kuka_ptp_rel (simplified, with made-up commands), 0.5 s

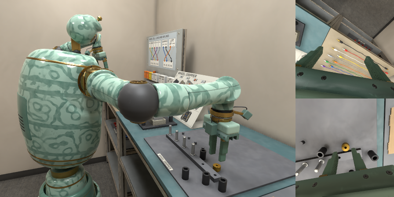R joints 99 107 -89 103 -124 107 -18, 315 -596 69, 0 0 -100, -35 -94 0, 35. L joints 155 70 -107 128 157 -123 101, 378 298 274, 21 0 -98, 0 100 0, 110. Torso joints 253. Base. Camera -214 -864 388, 63 74 -24, 76 -65 0

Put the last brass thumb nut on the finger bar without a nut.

R: PTP_REL {A1 -0.31, A2 -0.12, A3 -1.41, A4 -0.93, A5 1.13, A6 -2.24, A7 0.13}
L: PTP_REL {A1 0.04, A2 -0.04, A3 0.01, A4 0.03, A5 0.03, A6 0.01, A7 0.06}
